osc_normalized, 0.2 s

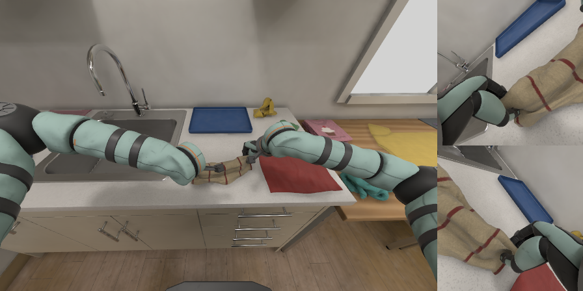R 515 -110 951, -2 5 -100, 95 30 -1, 2, tips 14 35 102, 18 49 104, 4 50 104. L 453 81 951, 1 -5 -100, -95 -31 0, 0, tips 13 -35 102, 17 -48 104, 3 -47 104. Base. Head 0 35. Camera 154 -1 1364, 73 0 -68, 0 -100 0

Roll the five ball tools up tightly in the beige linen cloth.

[0.013, 0.005, 0.030, 0.000, 0.000, 0.000, 1.00, 0.000, 0.000, 0.000, 0.000, 0.000, 0.000, 0.000, 0.000, 0.000, 0.005, 0.003, 0.030, 0.000, 0.000, 0.000, 1.00, 0.000, 0.000, 0.000, 0.000, 0.000, 0.000, 0.000, 0.000, 0.000, 0.000, 0.000, 0.000, 0.000, 0.000]
